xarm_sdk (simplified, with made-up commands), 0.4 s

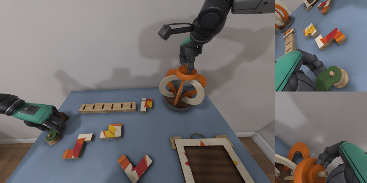R 596 -93 205, 5 -22 -97, 99 17 1, 37, tips 14 18 124, 24 69 125, 6 71 125, -10 43 56, -22 42 51. L 322 420 35, 1 -2 -100, -21 98 -2, 37, tips 15 -21 125, 24 -72 125, 6 -73 125, -10 -41 66, -22 -39 59. Base. Head 12 28. Camera 200 19 412, 72 18 -67, 20 -98 -5
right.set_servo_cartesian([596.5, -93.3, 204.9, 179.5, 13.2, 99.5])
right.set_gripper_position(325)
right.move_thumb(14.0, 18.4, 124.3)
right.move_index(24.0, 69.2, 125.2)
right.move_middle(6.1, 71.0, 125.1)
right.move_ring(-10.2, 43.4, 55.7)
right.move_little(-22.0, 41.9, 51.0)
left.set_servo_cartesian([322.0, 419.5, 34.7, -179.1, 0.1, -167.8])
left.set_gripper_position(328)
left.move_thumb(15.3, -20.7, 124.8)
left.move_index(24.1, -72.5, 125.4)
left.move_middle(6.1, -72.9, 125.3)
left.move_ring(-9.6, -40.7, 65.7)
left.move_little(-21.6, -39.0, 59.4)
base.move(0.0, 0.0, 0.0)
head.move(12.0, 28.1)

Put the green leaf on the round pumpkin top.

right.set_servo_cartesian([596.7, -93.2, 205.5, 179.6, 13.2, 99.5])
right.set_gripper_position(369)
right.move_thumb(13.8, 15.3, 124.5)
right.move_index(23.5, 72.0, 125.5)
right.move_middle(5.9, 73.6, 125.6)
right.move_ring(-10.3, 43.7, 55.4)
right.move_little(-21.6, 41.9, 51.0)
left.set_servo_cartesian([321.9, 419.5, 34.9, -179.1, 0.2, -167.8])
left.set_gripper_position(174)
left.move_thumb(15.3, -30.3, 123.1)
left.move_index(23.3, -67.6, 124.6)
left.move_middle(6.1, -68.2, 124.7)
left.move_ring(-9.6, -40.6, 65.3)
left.move_little(-20.6, -39.0, 58.4)
base.move(-0.2, 0.1, 0.0)
